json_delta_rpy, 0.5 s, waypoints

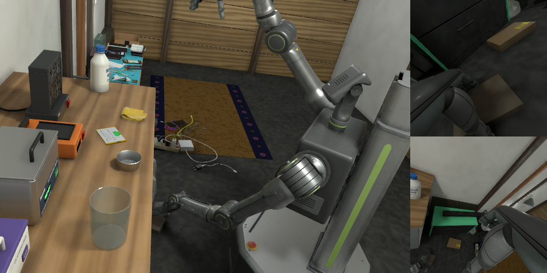R 672 -23 1095, 0 0 -100, 100 0 0, 114, tips 18 -13 147, 25 124 148, 5 125 149, -15 125 145, -33 123 122. L 707 84 21, 2 -12 -99, -98 -19 1, 114, tips 17 13 147, 25 -123 149, 5 -124 149, -15 -126 144, -34 -123 122. Camera -11 1275 1365, 36 -79 -50, -85 -49 17

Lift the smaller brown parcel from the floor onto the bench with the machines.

{"right": {"position": {"x": -0.1, "y": 0.0, "z": 0.0}}, "left": {"position": {"x": -0.4, "y": -0.5, "z": -0.3}, "grip": 0.87, "thumb": {"thumb_x": 0.2, "thumb_y": -11.2, "thumb_z": 1.0}, "index": {"index_x": 0.0, "index_y": 5.0, "index_z": 0.0}, "middle": {"middle_x": 0.0, "middle_y": 7.8, "middle_z": -0.3}, "ring": {"ring_x": 0.1, "ring_y": 10.3, "ring_z": 0.0}, "little": {"little_x": 1.0, "little_y": 4.0, "little_z": 2.0}}}
